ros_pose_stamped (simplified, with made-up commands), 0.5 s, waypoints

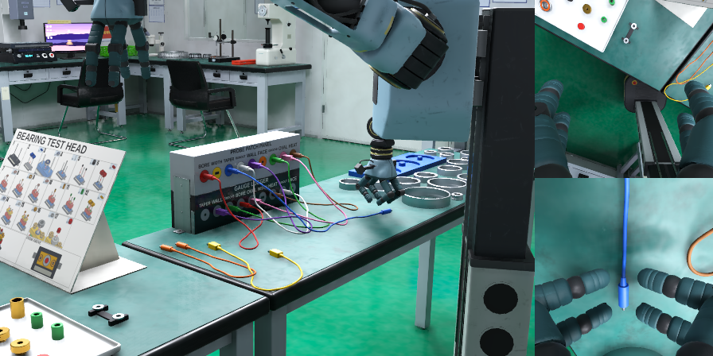R 126 -548 28, 0 1 -100, 74 -67 -1, 21, tips 19 -19 109, 19 19 109, -19 19 109, -19 -19 109. L 522 226 442, 0 0 -100, 0 -100 0, 112, tips 19 66 131, 19 -66 131, -19 -66 131, -19 66 131. Base. Camera 69 1251 538, 19 -95 -24, -98 -20 0
right_pose: {position: {x: 0.1256, y: -0.5482, z: 0.0280}, orientation: {x: -0.914, y: -0.405, z: -0.004, w: 0.006}}
right_gripper: {position: 0.0212}
right_thumb: {thumb_x: 0.0186, thumb_y: -0.0187, thumb_z: 0.1091}
right_index: {index_x: 0.0186, index_y: 0.0188, index_z: 0.1092}
right_middle: {middle_x: -0.0186, middle_y: 0.0186, middle_z: 0.1093}
right_ring: {ring_x: -0.0186, ring_y: -0.0188, ring_z: 0.1094}
left_pose: {position: {x: 0.5221, y: 0.2264, z: 0.4423}, orientation: {x: -1.000, y: -0.001, z: 0.001, w: 0.000}}
left_gripper: {position: 0.1117}
left_thumb: {thumb_x: 0.0186, thumb_y: 0.0661, thumb_z: 0.1310}
left_index: {index_x: 0.0186, index_y: -0.0661, index_z: 0.1310}
left_middle: {middle_x: -0.0186, middle_y: -0.0661, middle_z: 0.1310}
left_ring: {ring_x: -0.0186, ring_y: 0.0661, ring_z: 0.1310}
base: {forward: 0.0000, left: 0.0000, turn_left: 0.000}

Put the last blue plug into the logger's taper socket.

right_pose: {position: {x: 0.1248, y: -0.5485, z: -0.0107}, orientation: {x: -0.915, y: -0.403, z: -0.013, w: 0.007}}
right_gripper: {position: 0.0102}
right_thumb: {thumb_x: 0.0186, thumb_y: -0.0127, thumb_z: 0.1091}
right_index: {index_x: 0.0186, index_y: 0.0138, index_z: 0.1092}
right_middle: {middle_x: -0.0186, middle_y: 0.0136, middle_z: 0.1093}
right_ring: {ring_x: -0.0186, ring_y: -0.0138, ring_z: 0.1094}
left_pose: {position: {x: 0.5219, y: 0.2258, z: 0.4424}, orientation: {x: -1.000, y: -0.001, z: 0.001, w: 0.000}}
